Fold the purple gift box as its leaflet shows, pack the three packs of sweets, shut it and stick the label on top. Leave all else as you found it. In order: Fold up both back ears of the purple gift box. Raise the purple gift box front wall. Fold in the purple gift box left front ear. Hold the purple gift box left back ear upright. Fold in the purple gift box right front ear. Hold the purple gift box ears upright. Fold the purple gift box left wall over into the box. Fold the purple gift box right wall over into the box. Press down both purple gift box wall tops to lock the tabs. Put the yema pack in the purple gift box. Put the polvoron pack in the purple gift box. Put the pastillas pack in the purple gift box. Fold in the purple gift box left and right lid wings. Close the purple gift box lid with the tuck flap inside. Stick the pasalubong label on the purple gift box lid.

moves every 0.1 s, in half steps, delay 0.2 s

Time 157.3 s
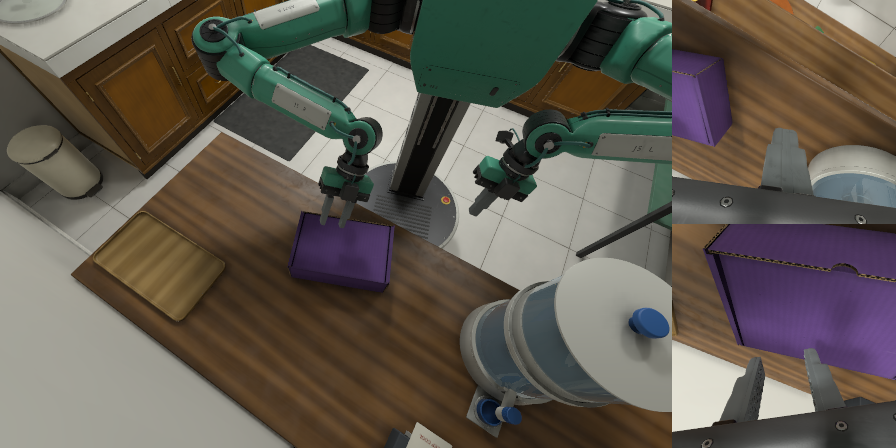C562 R501668332471580447594535501037e440613411 L582660338472593476594521473000e685586329

R551500407492476524500e550502419
R547498409491476522500e552498424
R548498410491476522500e554494428
R549500408491476522500
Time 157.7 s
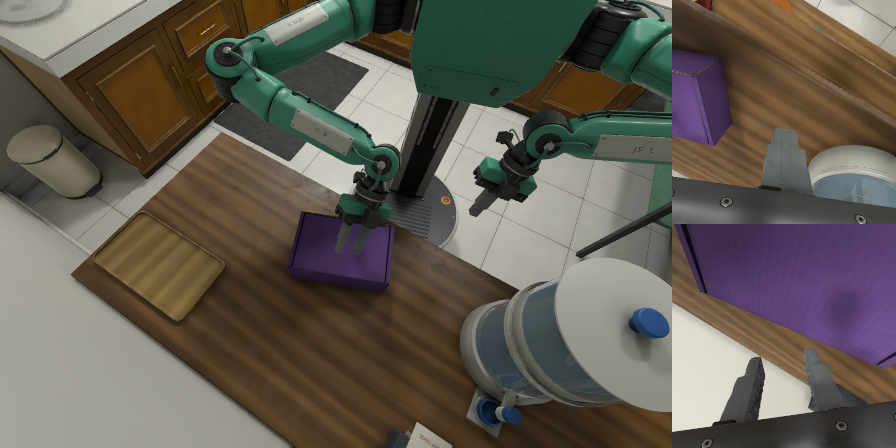C562 R511669312468572438585550514037e450614394 L582660338472593476594521473000e685586329

R549498408491476522500
R547500409491476522500
R549498408491476522500e560500445
R547498409491476522500e564494445
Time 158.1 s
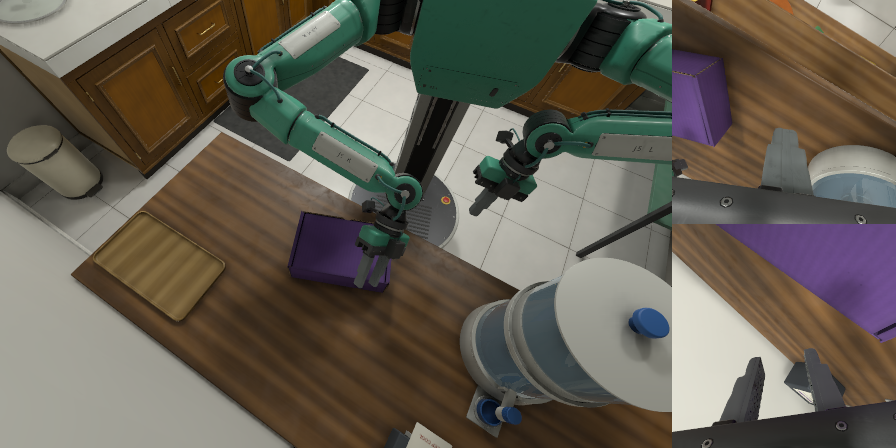C562 R520669293468563429573564524037e462614381 L582660338472593476594521473000e685586329

R549498408490474525500
R547500409491474522500
R549500408491476522500
R545500410491476522500
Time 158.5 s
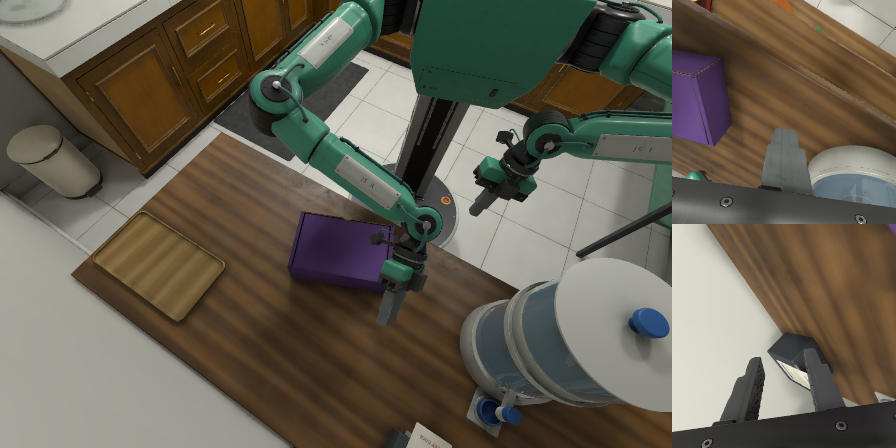C562 R530670273472553420556577532037e475613370 L582660338472593476594521473000e685586329

R547500409491474522500e574504460
R545498410491476522500e578502463
R544496417491478522500
R529500449494484514500
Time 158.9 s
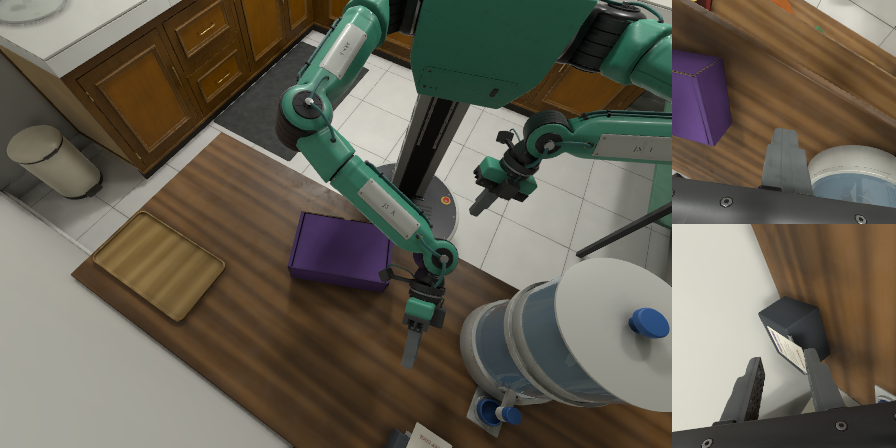C562 R540670253478544413537586535037e490614362 L582660338472593476594521473000e685586329

R509498482
hold
hold
hold
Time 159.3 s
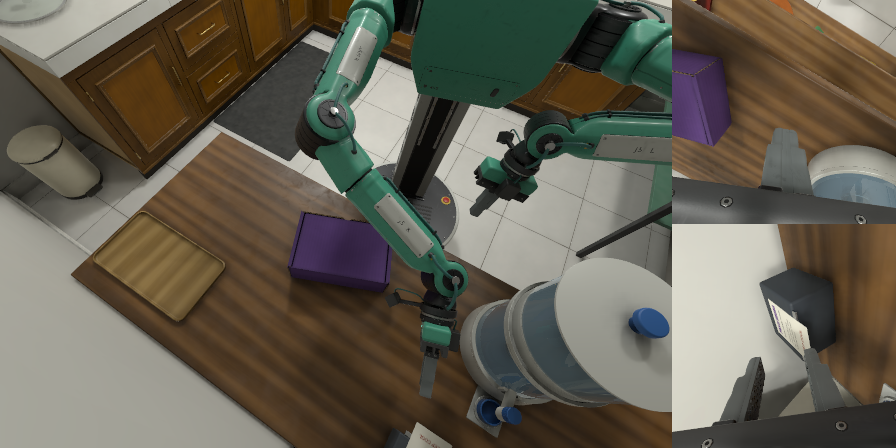C562 R544670246482541410529589535037e495615360 L582660338472593476594521473000e685586329

hold
R498498501
R496500500
hold
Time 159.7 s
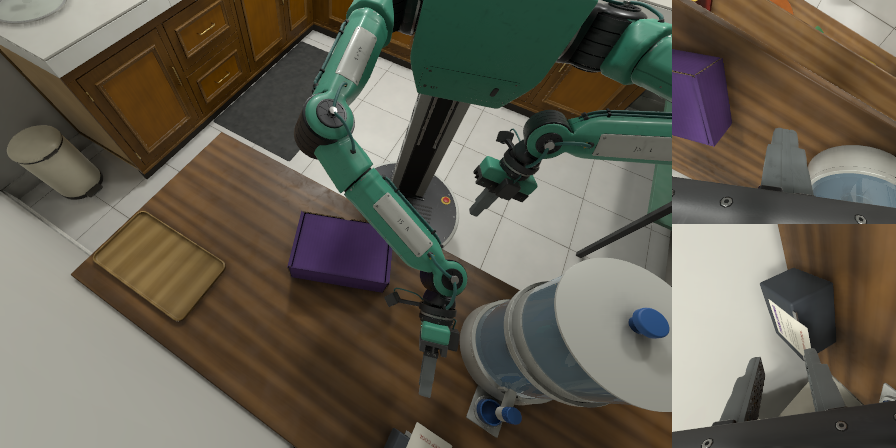C562 R544670246482541410529589535037e495615360 L582660338472593476594521473000e685586329

hold
hold
R508518485492494506500
R515540466484488512500
R522556458479486517500
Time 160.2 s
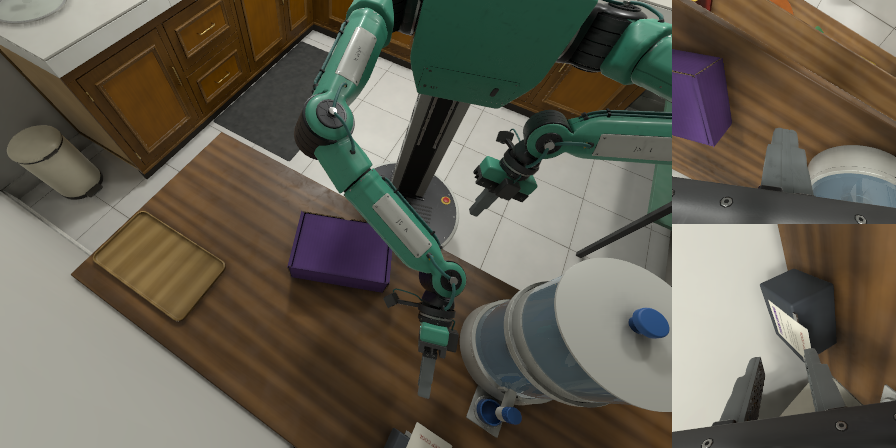C562 R543671245482540410529590534037e496616360 L582660338472593476594521473000e685586329

R521554457476486516496
R518546458478488515500
R510534460482490513494
R505518464486494509500
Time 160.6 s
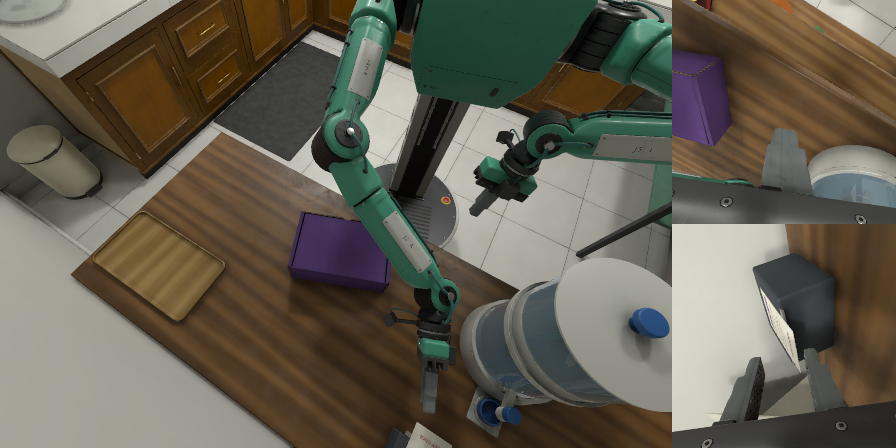C562 R547682236487525404516596523033e509630359 L582660338472593476594521473000e685586329

R500508467492498506500
R497502470
R495500476
R496498487
